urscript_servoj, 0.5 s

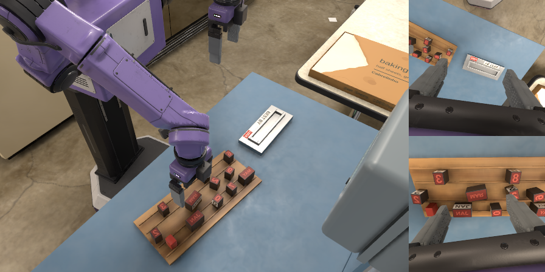R joints 152 17 4 108 -10 -55 36, 484 -284 102, 0 0 -100, 15 99 0, 94. L joints 151 10 57 89 2 -100 87, 424 1 311, 0 0 -100, 0 100 0, 94. Torso joints 652. Camera 698 -629 773, -30 57 -76, 88 47 0
servoj([2.6609, 0.3044, 0.0759, 1.8865, -0.1685, -0.9533, 0.6258]) # right
rq_move(0) # right
servoj([2.6389, 0.1686, 0.9937, 1.5457, 0.0291, -1.7474, 1.5135]) # left
rq_move(0) # left
set_torso([0.652])

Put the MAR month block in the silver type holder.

servoj([2.6069, 0.2986, 0.0712, 1.8888, -0.1963, -0.8838, 0.6101]) # right
rq_move(115) # right
